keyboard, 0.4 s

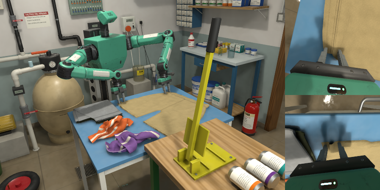R -199 750 1576, 16 96 -21, 79 1 62, 35. L 165 750 1723, 17 96 -21, -78 1 -62, 35. Base. Camera 1586, -2 41 91, 100 5 0

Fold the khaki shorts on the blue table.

R> d4 w3 x14 L> a4 s4 x14
